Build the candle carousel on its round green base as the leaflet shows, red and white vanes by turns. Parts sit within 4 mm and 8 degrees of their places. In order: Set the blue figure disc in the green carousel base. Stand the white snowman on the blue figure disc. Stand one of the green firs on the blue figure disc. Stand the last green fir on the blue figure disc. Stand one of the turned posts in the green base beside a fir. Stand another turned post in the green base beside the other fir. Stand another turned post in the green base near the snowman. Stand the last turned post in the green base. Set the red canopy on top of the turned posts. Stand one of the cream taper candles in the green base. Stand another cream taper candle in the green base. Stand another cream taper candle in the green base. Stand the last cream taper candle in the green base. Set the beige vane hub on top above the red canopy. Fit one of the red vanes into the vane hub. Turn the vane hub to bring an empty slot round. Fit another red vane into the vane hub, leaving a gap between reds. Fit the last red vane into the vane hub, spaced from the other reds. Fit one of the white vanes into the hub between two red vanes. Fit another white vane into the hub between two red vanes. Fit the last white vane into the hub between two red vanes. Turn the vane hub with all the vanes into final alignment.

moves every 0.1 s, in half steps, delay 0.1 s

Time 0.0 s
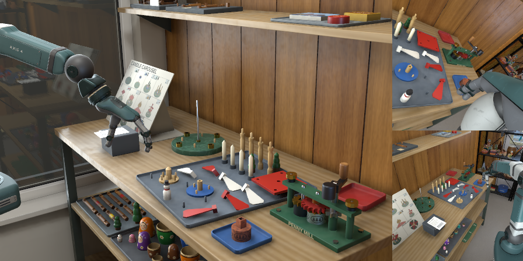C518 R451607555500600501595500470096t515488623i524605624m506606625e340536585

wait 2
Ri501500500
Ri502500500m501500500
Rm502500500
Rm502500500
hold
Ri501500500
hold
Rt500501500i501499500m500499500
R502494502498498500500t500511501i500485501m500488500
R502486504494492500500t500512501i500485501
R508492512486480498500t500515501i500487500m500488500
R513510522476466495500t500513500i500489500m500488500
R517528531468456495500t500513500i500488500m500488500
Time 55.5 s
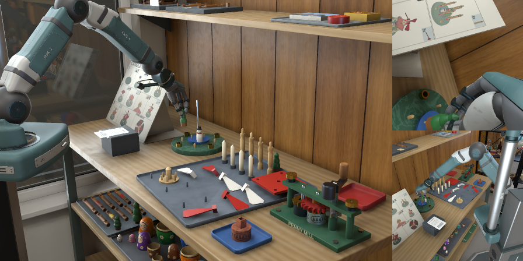C518 R488624687528596491545496589007t514534624i524556625m507556625e413524616

R516534505501502498500
R502518501
hold
hold
hold
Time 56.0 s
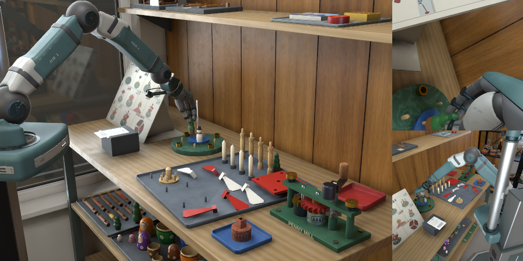C518 R492630688528595491545495589007t514534624i524556625m507556625e415527617

hold
R500500500500500500500
R498500499
hold
hold
Rt504510498m499497498
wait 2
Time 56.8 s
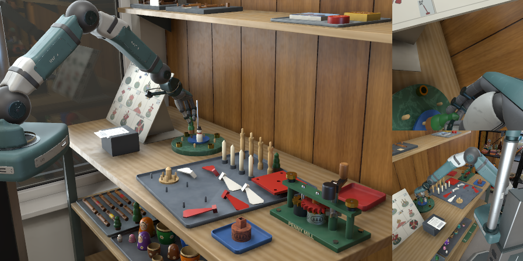C518 R491630688528595491545495589007t515534624i524556625m506556625e415527617

R502500501504504500500
R502500501506506501500t502509497m500499499
R503500499508508502500t502507498i499494498m500499500
R503500499508508502500
hold
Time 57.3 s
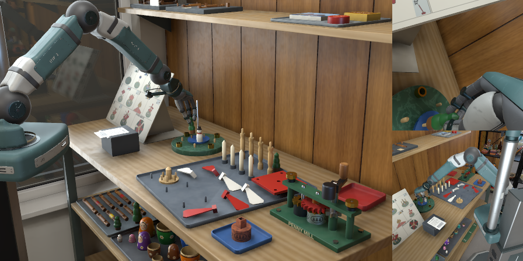C518 R492630688527596494550491586007t515534625i524556626m506556625e415527617

Ri498494498
hold
hold
R499502497
R498504496
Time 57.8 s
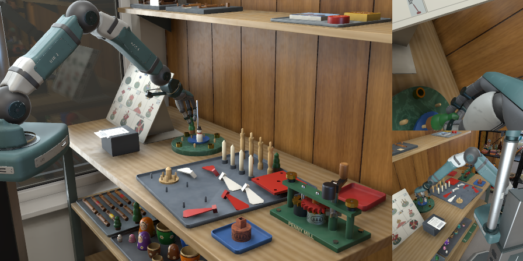C518 R492630688527596495551491586008t515534625i524556626m506556625e415527617

R498506496
R498508499
R500512500
R500512500
hold
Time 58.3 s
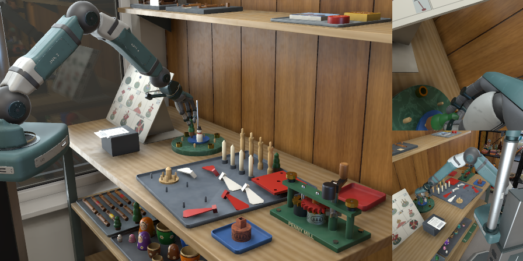C518 R492633688527596495551491586008t515534625i524556626m506556625e416528618

hold
hold
R500510500
R502516501497500501500
R502512501
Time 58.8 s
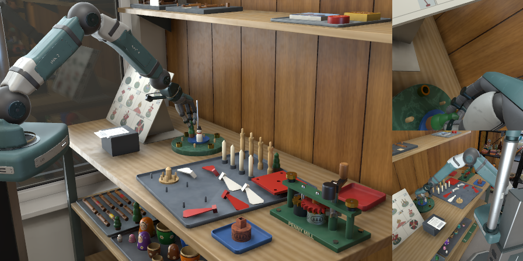C518 R492635688526596494551491586008t515534625i524556626m506556625e417529618

R502504501499500502500
hold
R500500500500500500500
hold
R504498505
R511498513
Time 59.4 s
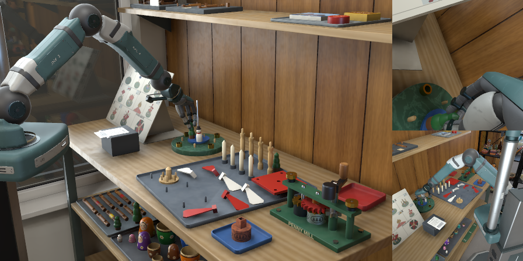C518 R492635688526596494551492586007t515534625i524557626m506556625e417530619

R516498516
R519498516
R519498511t501507498
R519500507
R512500503
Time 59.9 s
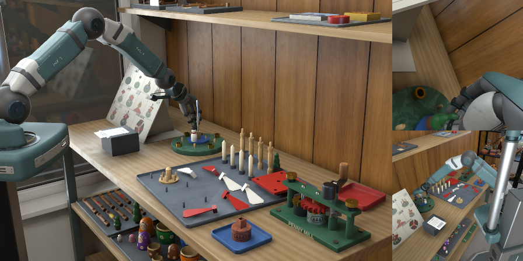C518 R496635692526596494551492586008t515534625i524557626m506556625e419533620

hold
hold
R500500500
Rt501505498i499495498m500499499
Rt500502500i500498500m500499500
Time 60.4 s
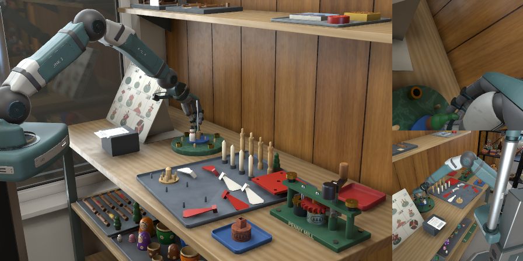C518 R497635692526596494551492586008t515534625i524556626m506556625e419534621

Rt500499500i500501500m500501500
Rt500497500i500504500m500504500
Rt500495500i500505500m500506500
Rt501494500i500509500m500508500
Rt501497500i500506500m500505500
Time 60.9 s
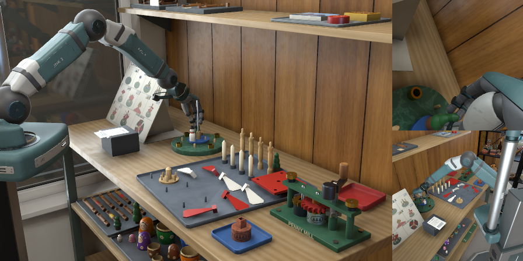C518 R497635692526596494551492586016t514530625i524561626m506561625e419534621

Rt501500500
hold
R500498500i500499500
R498494499
R496482500
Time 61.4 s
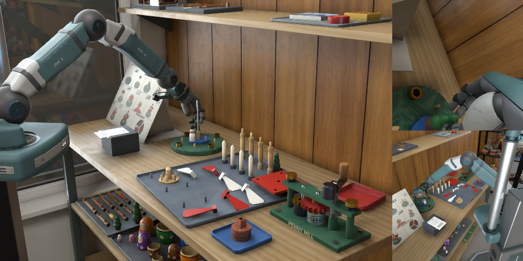C518 R497635692526596494551492586021t515529625i524565626m506565625e419533620

R492466502
R489440503
R488416500i500501500m500501501
R489396487501504503500m500501501
R490390473504508505500m500501500
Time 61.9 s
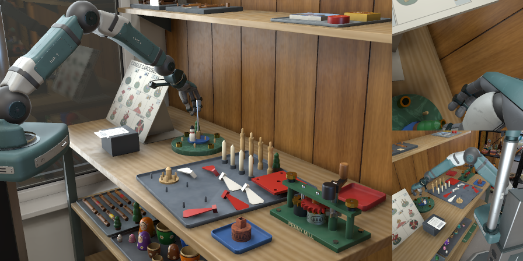C518 R495617691525597494551492586022t515529625i524565626m506565626e413524616

R495406458507516509500
R504432442508522510500
R533468424511532513500
R560494413513538514500
R581516409514540513500
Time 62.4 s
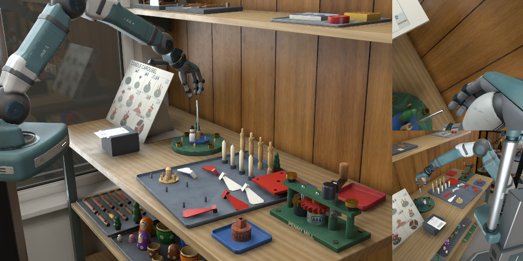C518 R499603676515599498570490570022t515529625i524565626m506566625e410516605

R589526411513540510500
R593532413513538510500
R595536412511536509500
R595538412512536507500
R593536413512536507500
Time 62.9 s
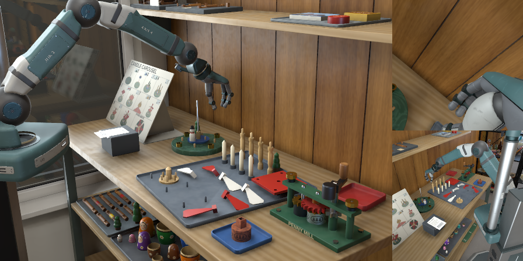C518 R523611654507600506591491541022t515529625i524565626m506566625e423523601

R592534415512534507500
R594532414511532504500
R594530414510530503500
R594526414510528503500
R594524414508526502500
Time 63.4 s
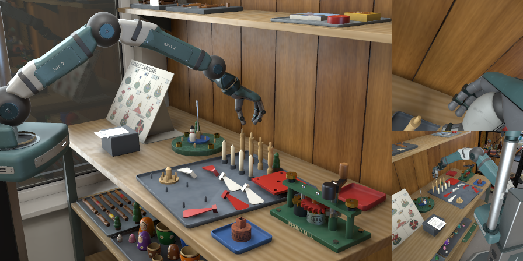C518 R547619633504599514599494513022t515529625i524565626m506566625e437538594

R591524416506524501500
R579538428504518500500
R562554446503514499500
R535556467
R514544485
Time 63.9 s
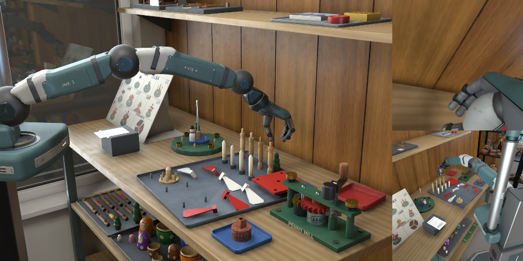C518 R564630617505598517600496498022t515529625i524565626m506566625e448560589

R502524497
R500508500501500498500
hold
hold
R491506499
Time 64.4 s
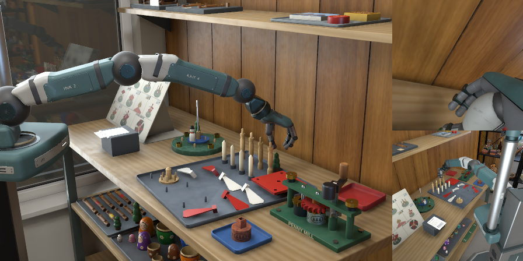C518 R565633617506598517600495498022t515529625i524565626m506566625e449561589

R483514497
R485524498
R490534497
R496538500
R498530499
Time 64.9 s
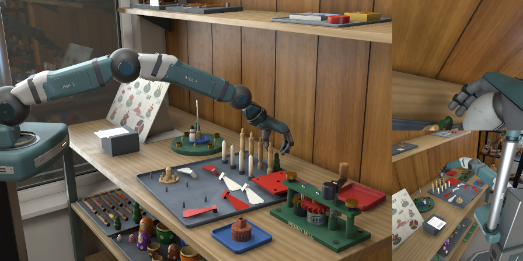C518 R562640616505598517600495498022t515529625i524565626m506566625e449560589

R500514500
hold
hold
Rt500506500i500494500m500495500
hold
Rt500506500i500493500m500495500
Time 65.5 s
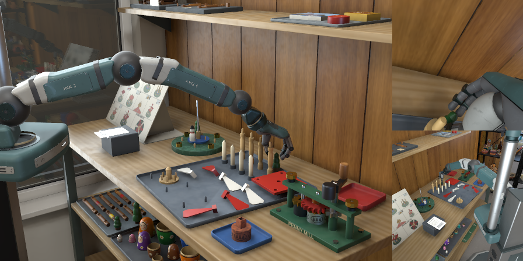C518 R562642617506598517600495498017t515531625i524563626m506564625e449561589

Rt500506500i500493500m500495500
Rt500506500i500493500m500495500
Rt500500499i499499499m500495500
Rt500504499i499496499m500499500
Rt501508498i498494498m500498499
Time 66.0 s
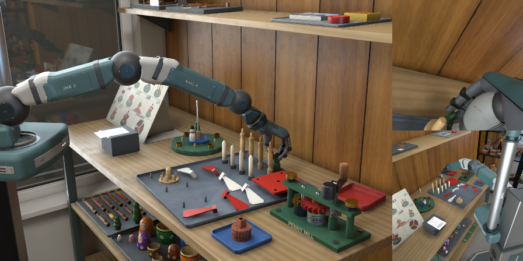C518 R562642617506598517600495498009t515534625i524558626m506558626e449561589

Rt501513496i499492498m500497498
Rt501511497
Rt502511497
Rm500496498
hold
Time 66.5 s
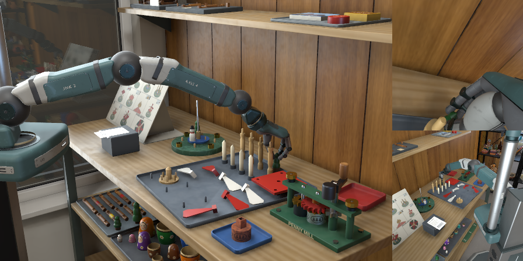C518 R562642616506598517600495498007t514536625i525556626m506558626e449561589

hold
Rt503511497
Rm500495498
R502502501
Rt503512496
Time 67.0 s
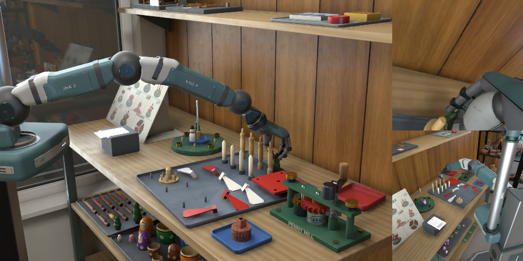C518 R562642617506598517600495498007t515536625i525557626m507558625e449562589

hold
Rt503513496i497492497m499495497
hold
R499500502
R499486502m500495498
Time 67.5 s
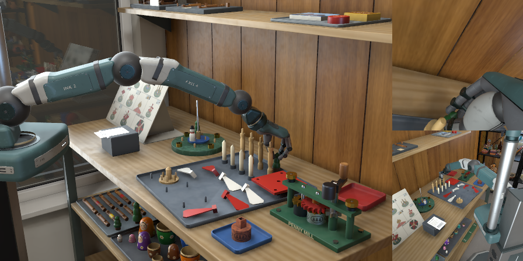C518 R562642617506598517600495498006t515536625i524557626m506558625e449562589

R498466503
R493438517500498500500
R485422538500494500500
R474430568500488500500
R462450593498484499500
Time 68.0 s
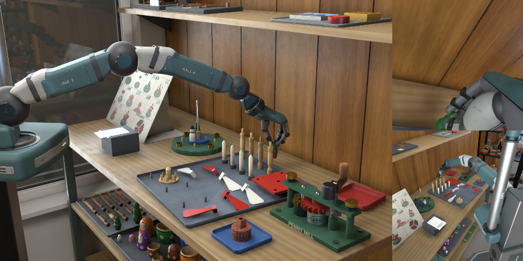C518 R559628624505598517600495502006t515536625i524557626m506558625e445552592

R454474610497482501500
R449490614499480502500
R442500612500482500500
R433500607500482500500
R422498598500480500500
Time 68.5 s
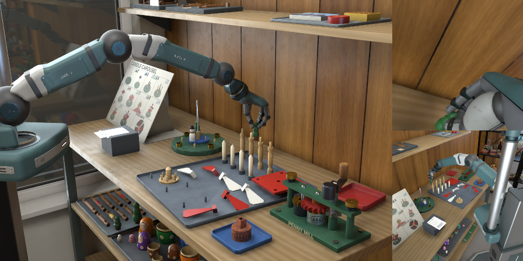C518 R545624652502599517598495519006t515536625i524557626m506558625e439546603

R414500591498480499500
R407500584500482500500
R401500579499482502500
R396500571499482502500
R394502566499482502500
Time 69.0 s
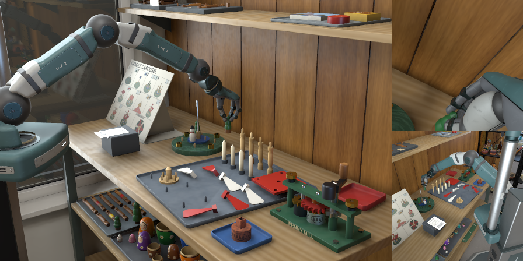C518 R521625673500599516594495535006t515536625i524557626m506558625e428535610

R407508557500484500500
R427516545500486500500
R456524528
R481528512
R496520502
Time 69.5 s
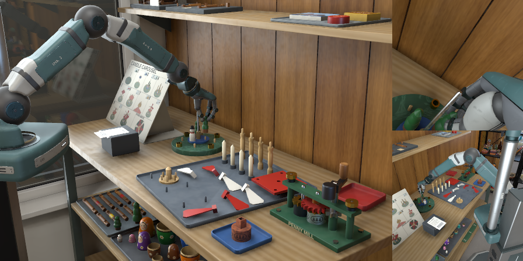C518 R505629682498599516590495544006t515536625i524557626m506558625e422531614

hold
hold
hold
hold
hold
R499506497499496497500
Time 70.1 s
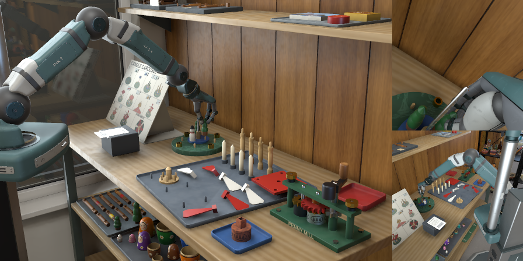C518 R505630682498599516590495544006t515536625i524557626m506558625e423532614

R500512496499494495500
R499514497
R500512500
R500508500
hold
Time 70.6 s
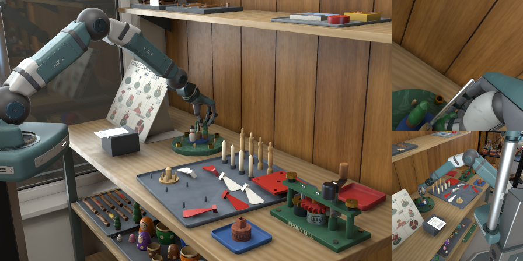C518 R505633682500599515589493546006t515536625i524557626m506558625e423533615

hold
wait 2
R500508500
R500516500
hold
hold
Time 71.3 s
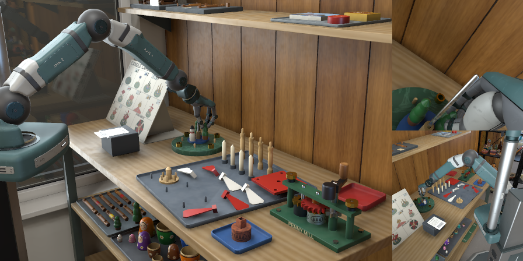C518 R505635682500599515589493546006t515536625i524557626m506557625e424534615

hold
R501502498
hold
R498500496
R499498495
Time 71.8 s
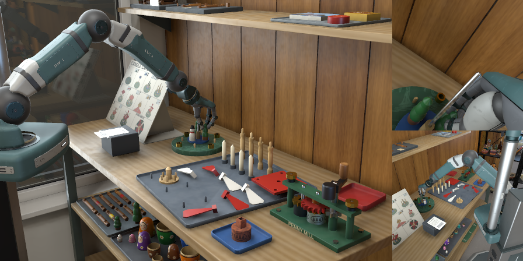C518 R505635682500599515589493546006t515536625i524557626m506557625e424534615

R499498495
hold
hold
R500500500500500500500
Rt501510497i499493498m500497499
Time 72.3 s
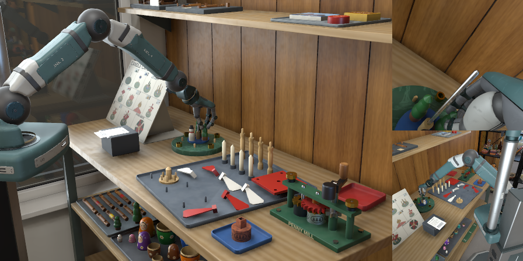C518 R505635681500599515589493546006t515536625i524557626m506557625e424533615

Rt500503499i500498499m500499499
Rt500499500i500501500m500501500
Rt500497500i500503500m500503500
Rt500495500i500505500m500505500
Rt501492500i500511500m500509500
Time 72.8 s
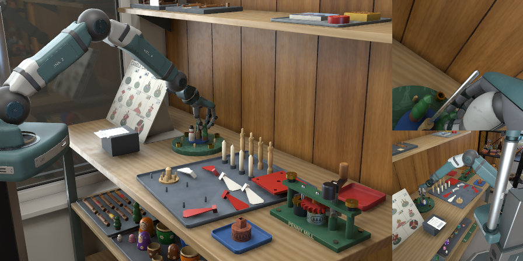C518 R505635681500599515589493546011t514534625i525559627m506560625e424533615

R500498500t501495499i499507499m500506500
Ri499503499m500502500
Ri499498499
hold
Rt500501501
hold
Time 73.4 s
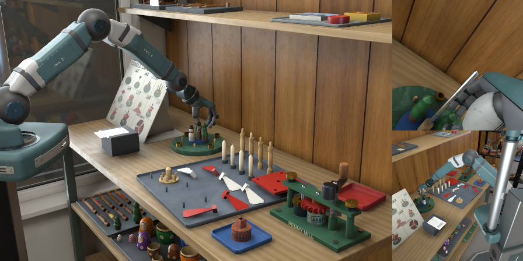C518 R505635681500599515589493546022t515528624i524565625m506565625e424533615

R501498498
R504490489500502500500
R511482477500504500500
R517470466500506500500
R521462464498506499500t500497499i500502500m500502500
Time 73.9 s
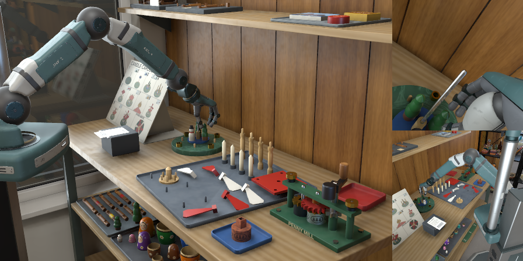C518 R507631677501599515590493543021t515529625i524565625m506565625e423531612

R527460462496500495500
R537466461489494491500
R556470447481486489500t500499500
R573476431474482485500
R582476423471478483500
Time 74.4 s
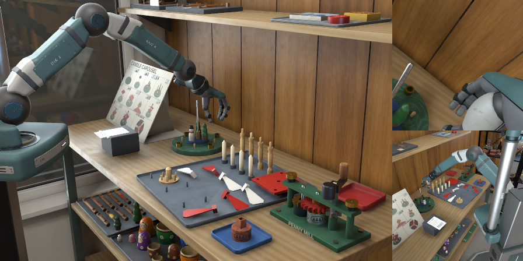C518 R519623664508600503586491551025t515526624i524567625m506567625e425529606

R581478425471478483500
R573484431473480487500
R560496440478484490500
R538510462486490492500
R517520482
